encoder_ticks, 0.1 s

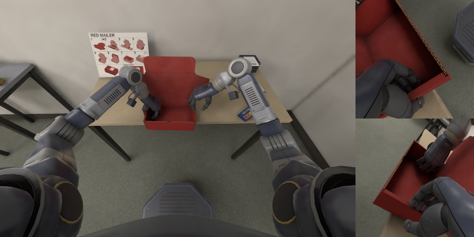R joints 32 55 -50 83 79 -96 -49, 485 -103 854, -3 2 -100, 7 100 2, 25, tips 15 27 125, 21 66 125, 4 68 125, -13 66 121, -27 69 109. L joints 34 65 -73 77 76 -91 -51, 492 149 783, -3 36 -93, 2 93 36, 5, tips 17 -36 123, 25 -55 123, 4 -57 122, -12 -57 120, -27 -57 108. Torso joints 468. Base. Head 0 55. Camera 99 -1 1319, 57 0 -82, 0 -100 0
2417,2679,1474,2996,2942,960,1492,25,15,27,125,21,66,125,4,68,125,-13,66,121,-27,69,109,2429,2789,1215,2927,2908,1014,1466,5,17,-36,123,25,-55,123,4,-57,122,-12,-57,120,-27,-57,108,468,0,0,2048,2047,2675

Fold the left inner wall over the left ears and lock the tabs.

2410,2678,1465,2979,2934,956,1490,30,15,27,125,21,66,125,4,78,130,-13,66,121,-27,68,109,2418,2788,1192,2910,2896,1019,1469,0,20,-71,104,20,-40,116,4,-52,121,-12,-56,120,-27,-57,108,466,0,0,2048,2046,2675
